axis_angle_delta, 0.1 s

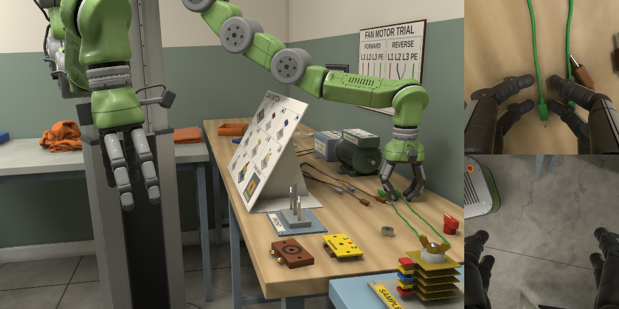R 554 -259 195, 8 6 -100, 98 -20 7, 126, tips 18 -74 147, 18 74 147, -18 74 147, -18 -74 147. L 575 454 15, -1 0 -100, -73 -68 1, 17, tips 18 16 147, 18 -17 146, -18 -17 146, -18 16 147. Base. Camera 1110 -465 381, -79 57 -24, 59 81 -4

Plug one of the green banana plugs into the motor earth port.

right position: 0.0 0.0 0.0; rotation: -0.26 0.97 -0.01 0.1; ring: 0.0 0.0 0.0
left position: -0.2 0.1 -0.1; rotation: 0.90 0.41 -0.13 0.1; gripper: 1.0; thumb: 0.0 -0.5 0.0; index: 0.0 0.4 0.0; middle: 0.0 0.4 0.0; ring: 0.0 -0.5 0.0
base: 0.0 0.0 0.0
